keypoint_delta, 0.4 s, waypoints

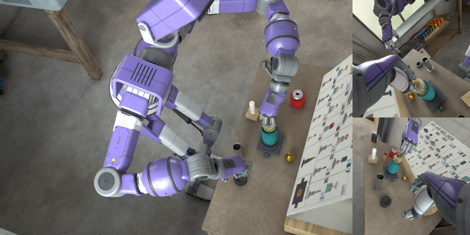R -116 1344 607, 1 100 0, 92 -1 40, 58, tips 15 10 124, 24 84 126, 6 83 125, -10 40 66. L 21 1347 814, -1 100 -1, 57 2 82, 6, tips 15 -37 124, 24 -57 126, 7 -58 126, -10 -40 66. Base. Camera 1527, -20 82 53, 97 23 0

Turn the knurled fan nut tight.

R500500500500500499500501499t500500500i500500500m500500500r500500499 L497499501486501507518500489t500500500m500500500r500500500 B500500500
